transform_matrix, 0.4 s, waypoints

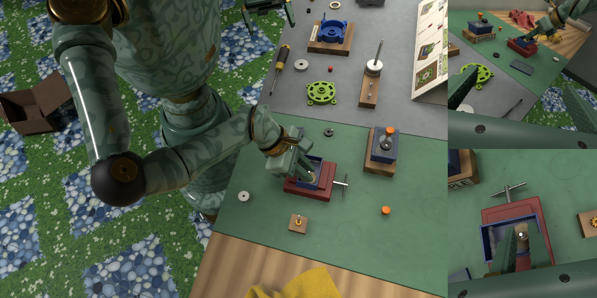R 503 -214 71, 57 7 -82, 10 -99 -1, 16. L 274 151 162, 57 -79 -23, -79 -61 10, 110. Base. Camera 577 -579 798, -34 41 -84, 89 42 -16
right matrix: 0.812 0.103 0.574 0.503 0.080 -0.995 0.065 -0.214 0.578 -0.007 -0.816 0.071; gripper: 0.016
left matrix: 0.219 -0.789 0.574 0.274 -0.126 -0.606 -0.785 0.151 0.968 0.100 -0.232 0.162; gripper: 0.110
base: 0.000 0.000 0.000

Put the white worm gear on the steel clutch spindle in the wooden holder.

right matrix: 0.744 -0.025 0.667 0.371 -0.021 -1.000 -0.014 -0.282 0.668 -0.004 -0.745 0.057; gripper: 0.050
